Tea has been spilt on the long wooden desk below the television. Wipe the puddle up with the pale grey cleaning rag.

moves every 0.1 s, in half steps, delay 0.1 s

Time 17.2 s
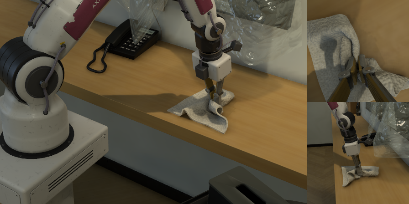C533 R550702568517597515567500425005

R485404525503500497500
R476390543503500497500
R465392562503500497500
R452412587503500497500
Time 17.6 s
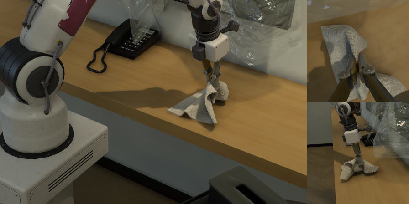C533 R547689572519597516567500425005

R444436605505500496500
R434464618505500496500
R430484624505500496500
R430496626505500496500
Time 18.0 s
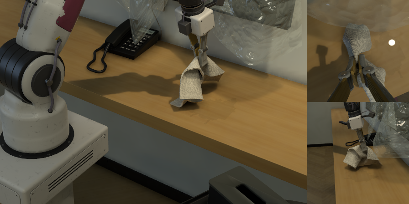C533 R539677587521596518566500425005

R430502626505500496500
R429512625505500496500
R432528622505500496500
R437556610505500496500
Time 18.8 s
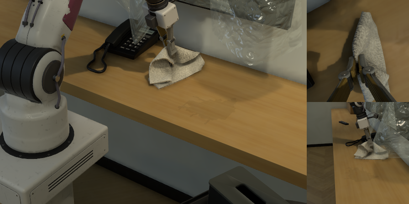C533 R517689626526594522566499425005

R490564519
R493538511
hold
hold
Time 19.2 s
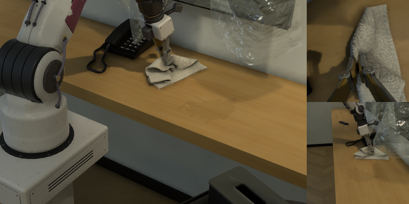C533 R515699629526594522566500425005

hold
hold
hold
R502500499500500500540
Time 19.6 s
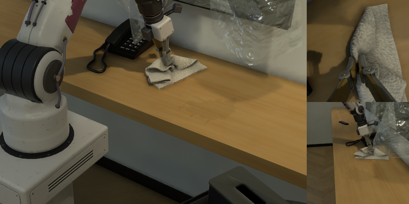C533 R515700629526594523566500425005

R502500499500500500540
R500500500500500500540
R500500500500500500540
R500500500500500500540
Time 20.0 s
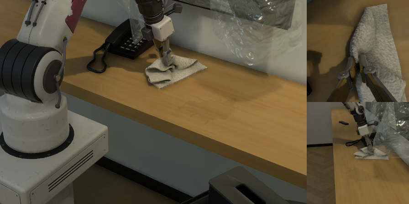C533 R515700629526594523566500425007

R500500500500500500540
R500500500500500500540
R500500500500500500540
R500500500500500500540
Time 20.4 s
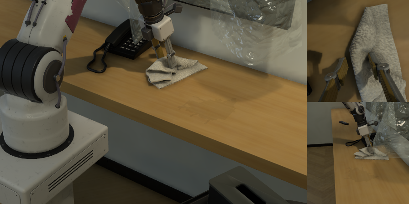C533 R515700629526594523566500425047

R500500500500500500531
hold
hold
R499494498
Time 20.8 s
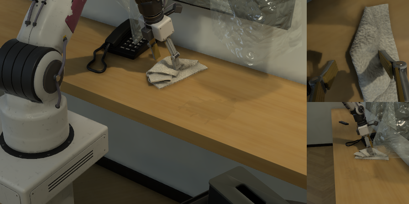C533 R515700629526594523566500425087

R495478494
R489456486
R484432477
R480416462500500500540
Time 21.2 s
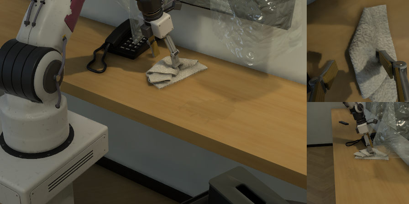C533 R514696628526594523566500425087

R480408444500500500540
R485410425498500501540
R491420407498500501540
R496432400498500501540
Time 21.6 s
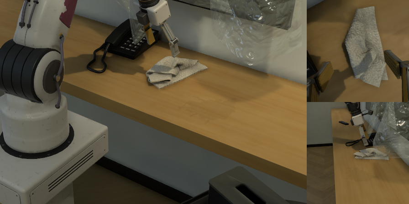C533 R511681618526594523566500425117

R499446403
R502458416
R503470433
R503478453
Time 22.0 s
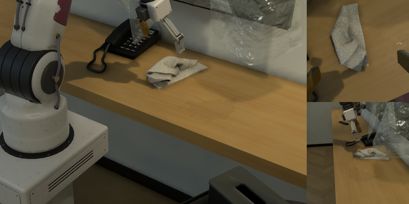C533 R511672605526594523567500425144

R501488473
hold
hold
hold
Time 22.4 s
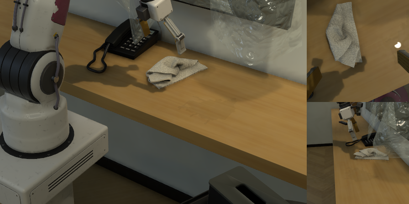C533 R511670598525594523566500425144

hold
hold
hold
hold
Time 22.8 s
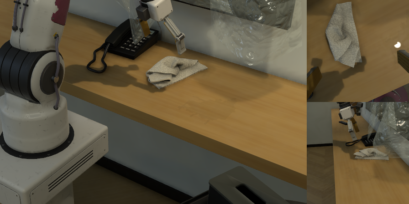C533 R511670598525594523566500425144

hold
hold
hold
hold
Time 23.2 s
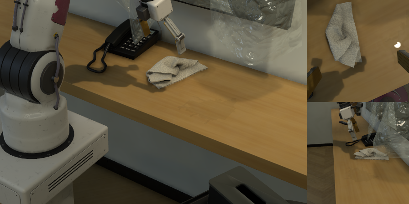C533 R511670598525594523566500425144

hold
hold
hold
hold
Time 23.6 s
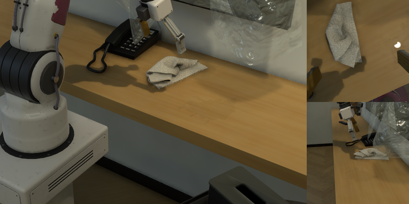C533 R511670598525594523566500425144

hold
